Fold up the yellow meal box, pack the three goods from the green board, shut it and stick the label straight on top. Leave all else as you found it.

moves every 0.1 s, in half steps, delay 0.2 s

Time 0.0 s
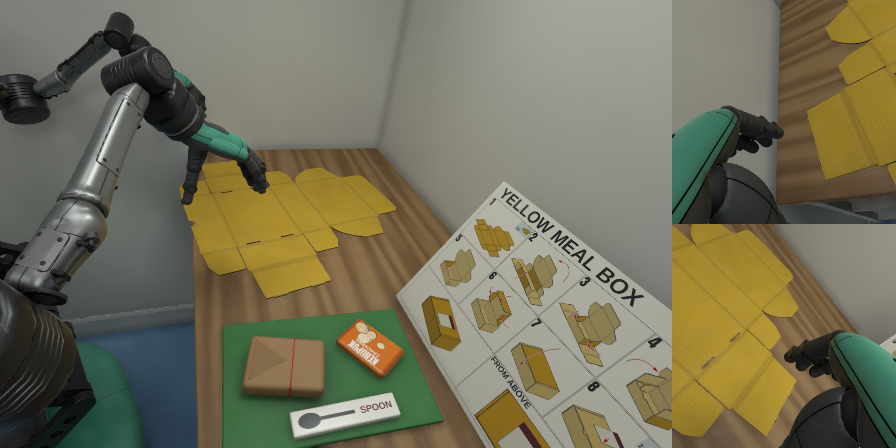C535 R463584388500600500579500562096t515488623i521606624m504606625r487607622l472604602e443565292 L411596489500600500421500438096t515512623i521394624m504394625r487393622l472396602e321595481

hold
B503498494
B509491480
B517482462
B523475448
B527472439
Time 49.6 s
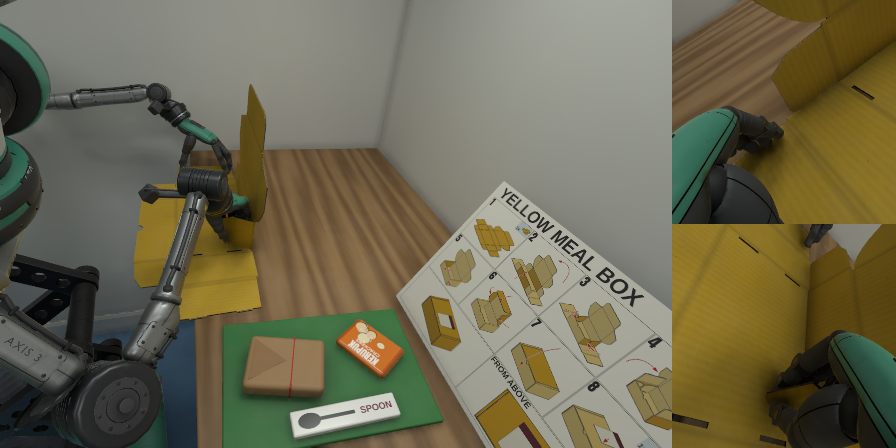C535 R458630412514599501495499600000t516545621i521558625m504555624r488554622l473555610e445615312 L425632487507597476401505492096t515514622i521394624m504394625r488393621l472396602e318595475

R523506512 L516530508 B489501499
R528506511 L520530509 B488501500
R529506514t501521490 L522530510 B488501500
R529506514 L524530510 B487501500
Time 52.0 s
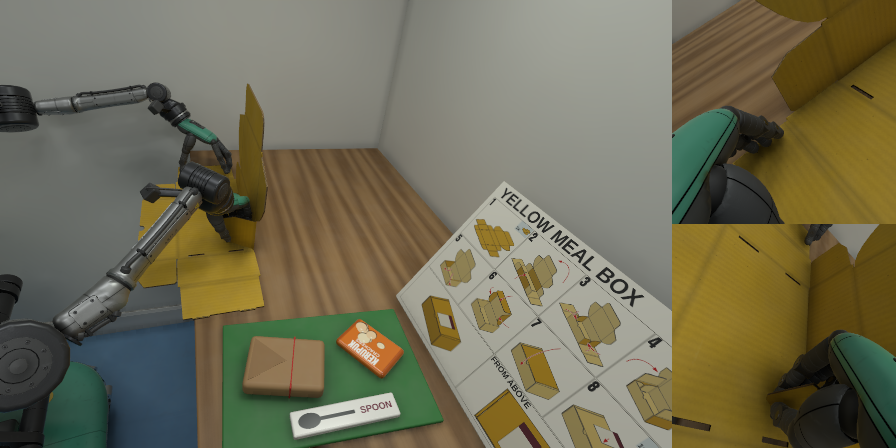C535 R459630412514599501496499600000t515545621i518558625m504555624r488554622l473555610e419604317 L426632487507597475400505492096t516513622i521394624m504393625r488393621l472396602e320598472

R518508508 L513532506498498499500 B492501500
R515506507 L511532506m498505502 B493501500
R512506508 L507532504 B495500500
R510506508 L505532504 B497500500
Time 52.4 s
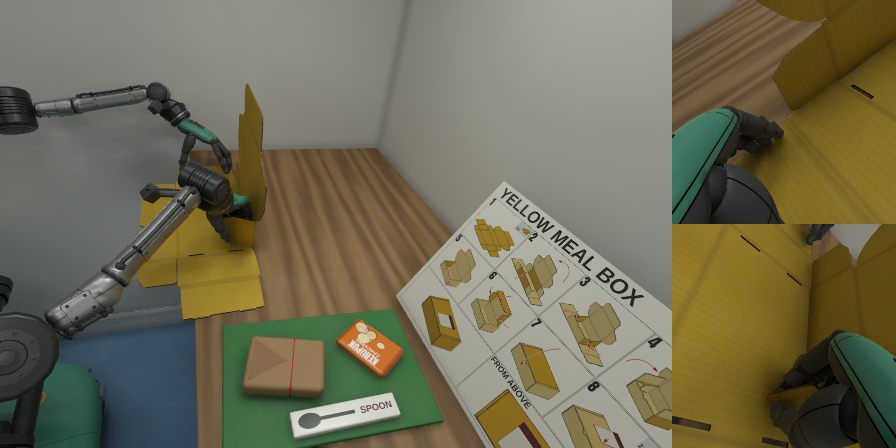C535 R459630412515599501495500600000t515545621i518558625m504555623r488554622l473555610e417603318 L425631487507597475401505492096t516512622i521394624m503393625r488393621l472396602e320599470

Lm499505501
hold
hold
R503504503 L503504503
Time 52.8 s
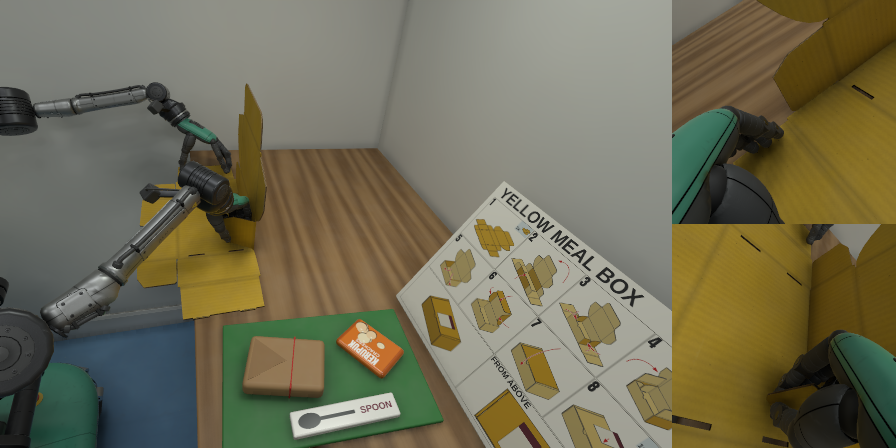C535 R459630412515599501495500600000t515545621i518558625m504554623r488554622l473555610e416602319 L425631487508597475401506491096t517512622i521394624m504393625r488393621l472396602e320599470

hold
L503506503
L500508500500500500500t501500501
R500508500 Lt501500500
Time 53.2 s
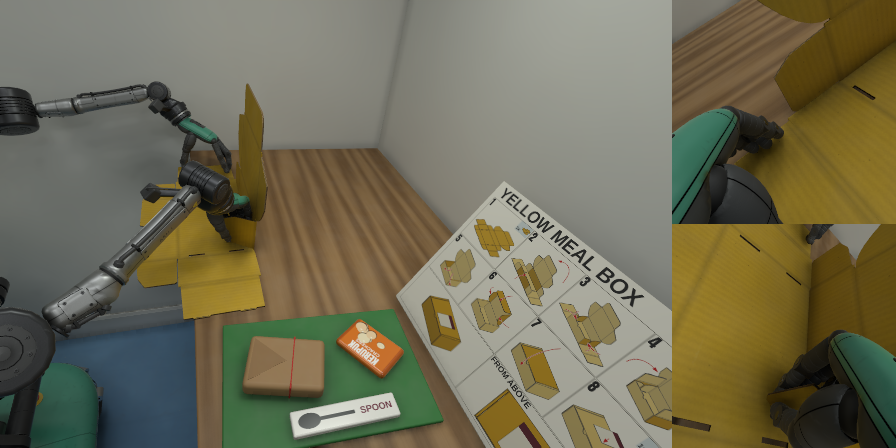C535 R459630413515599501495500600000t515545621i518558625m504554623r488554622l473555610e416602318 L426631487508597475401506491096t514510622i521394624m503397626r488393621l472396602e321599470

R499514502 Lt501500500m500501500
R501518503 Lt502499500m500499500
R502524501
R502528501 Lt502498501
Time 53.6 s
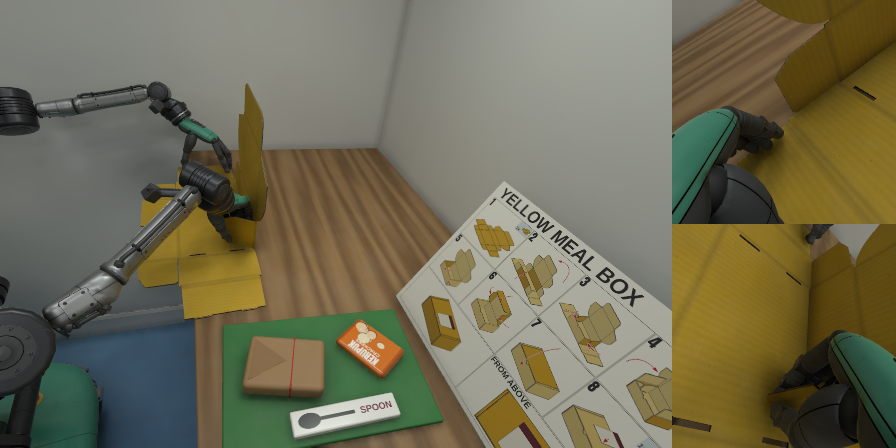C535 R459630413515599501495500600000t515545621i518558625m504554623r488554622l473555610e416602318 L426631487508597475401506492096t514510623i521394624m503397626r488393621l472396602e321599470

R503532499t501520490i501477489m501495498l496501500 L502508501t502499500m501499500
R503534499t504524487i502483493l498501500 Lt503499500m501498499
R503536499 Lt503500500
hold
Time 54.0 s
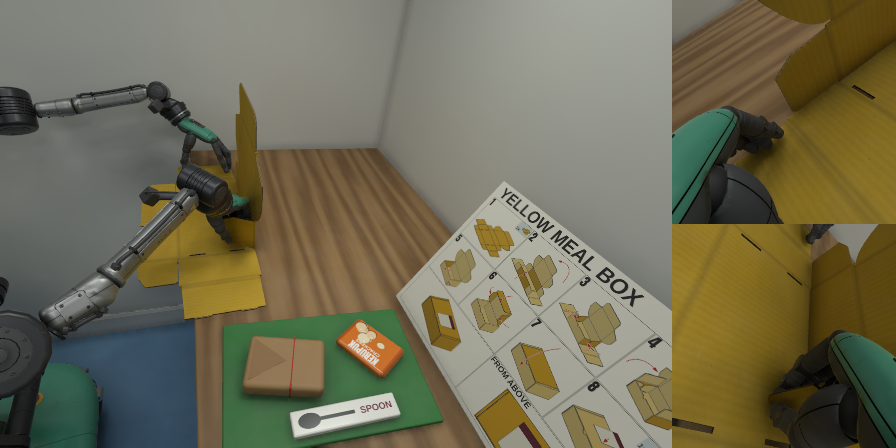C535 R459631413517599503495498600000t515544622i520557625m504554623r488554622l476554609e416603318 L425631487507597475400505492096t514508623i521394624m503395626r488393621l472396602e321599470

hold
R502536501
R502538501494500506500
R502540501
Lt502500500
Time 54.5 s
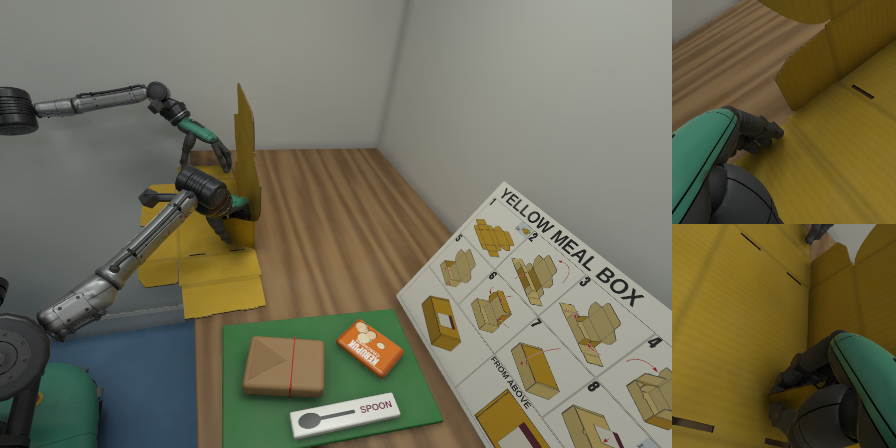C535 R459631413517598503495498600000t516544622i521557625m504554623r488554622l477554609e415604318 L425631487507597475400505492096t515508623i521394624m504394625r488393621l472396602e321599470

hold
R503542499
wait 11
Lt501499500
hold
hold
hold
hold
hold
hold
Lt500499500
Lt500499501
L507502504
L512480514498500493500
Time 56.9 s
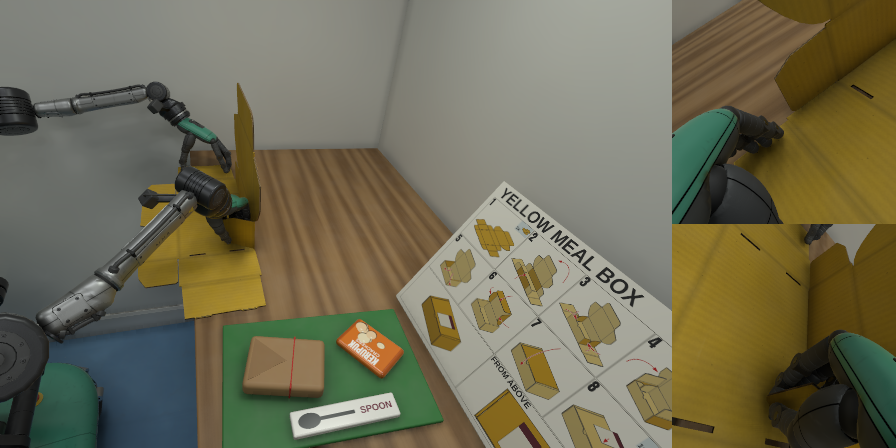C535 R459631413518598504495497600000t516544622i521557624m505553623r488554622l477554609e415604317 L425631487507597475401505491096t516509623i521394624m504394625r488393621l472396602e321599470

L522458524495500488500t500501500
L550470520494498487500t499504500
L571498500492496491500
L555508461491496495500
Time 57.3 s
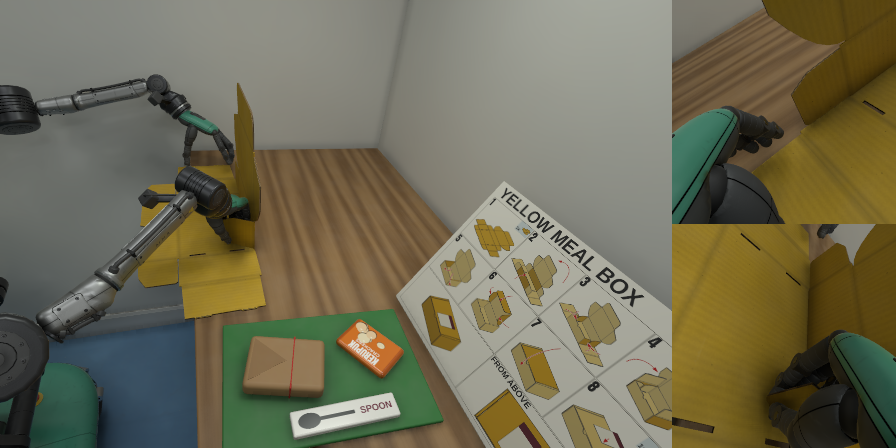C535 R459631413518598504495497600000t516544622i521557624m505553623r488554622l477554609e415604317 L430625490514595473401512491096t516510623i521394624m504394625r488393621l472396602e325598470

L516502432495498496500t500501500
L466502428506498496500
L434504437516496497500
L435506427524494497500
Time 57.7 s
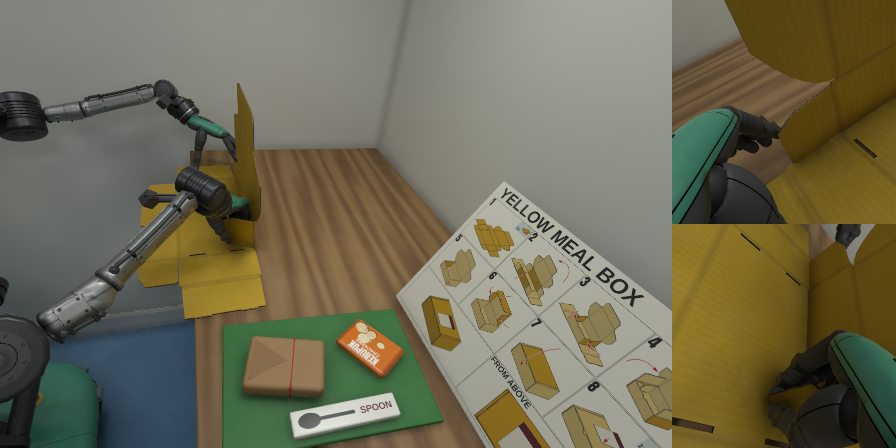C535 R459631413518598504495497600000t516544622i521557624m505553623r488554622l477554609e415604317 L433624478518594472402516488096t515512623i521394624m504394625r488393621l472396602e322601468

L459506411526492498500
L498508403528488498500
L531510405526484498500
L553508414521482499500
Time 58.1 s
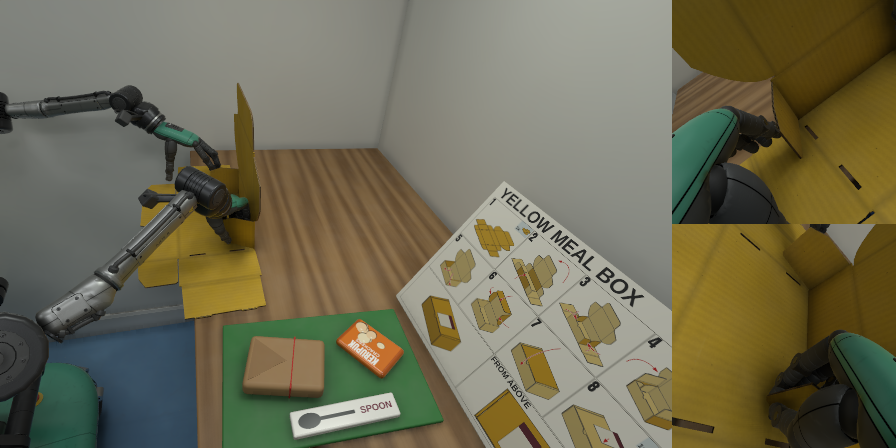C535 R459631413518598504495497600000t516544622i521557624m505553623r488554622l477554609e415604317 L423625464522597489403520485096t515513623i521393624m504394625r488393621l472396602e307600469

L563508428516482497500i501501500
L571508449510482495500
L571508470504482495500
L549506486i501499500
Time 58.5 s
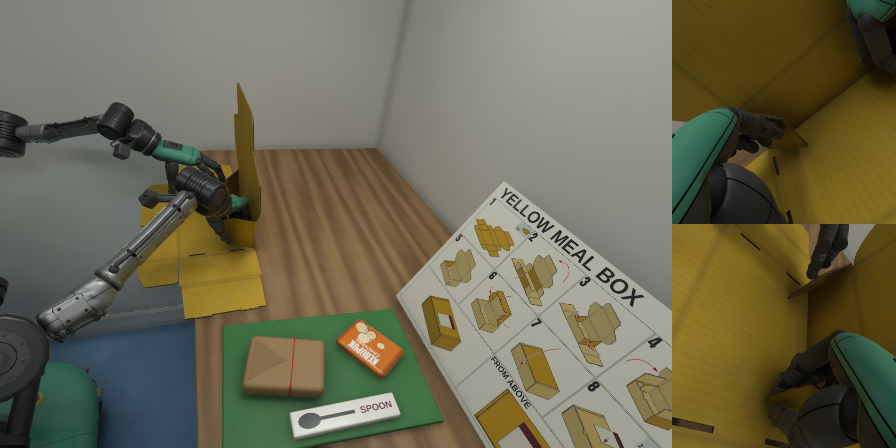C535 R459631413518598504495497600000t516544622i521557624m505553623r488554622l477554609e415604317 L433625448525597506407526475096t515512623i521396625m504394625r488393621l472396602e318610462

hold
L507506504i500499500
hold
L499504504
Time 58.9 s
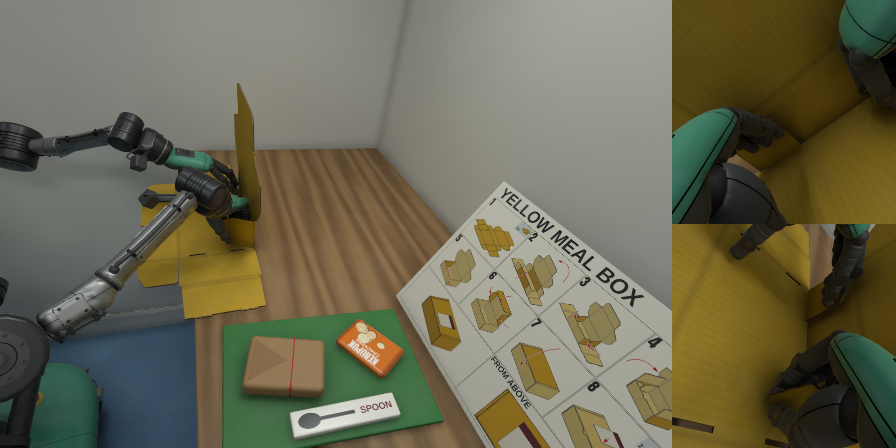C535 R459631413518598504495497600000t516544622i521557624m505553623r488554622l477554609e415604317 L440625444527596509409528470096t515512623i522395624m504394625r488393621l472396602e328614456

L463494505506508496500
L423484504513518492500
L400486512516524490500
L400494518516524490500
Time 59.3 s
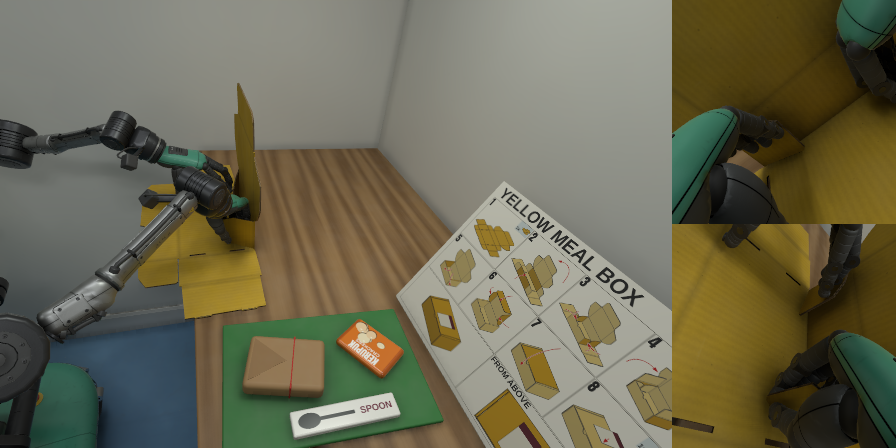C535 R459631413518598504495497600000t516544622i521557624m505553623r488554622l477554609e415604317 L432623445531594512408533477096t515512623i521394624m504394625r488393621l472396602e318612460

L417502523513518492500e378406545
L435508525509514492500
L446512525507512492500e413428510
L445516526507512492500e412464480
